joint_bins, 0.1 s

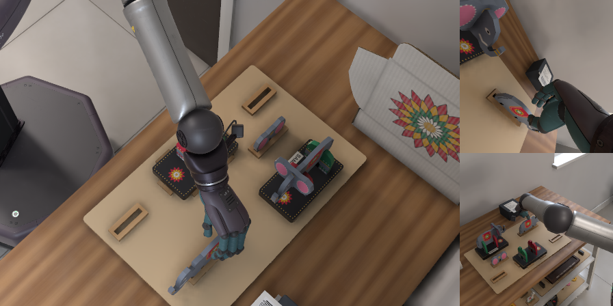R joints -13 71 -56 69 47 26 -24, 697 -251 115, -17 -39 -91, 94 -35 -2, 24, tips 15 27 124, 21 66 126, 4 66 125, -13 67 122, -28 68 109. Torso joints 714. Camera 783 -616 1318, -9 41 -91, 94 33 5

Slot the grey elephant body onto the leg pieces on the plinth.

129 131 130 128 129 125 129 63 128 128 128 128 128 128 128 128 128 128 128 128 128 128 128 128
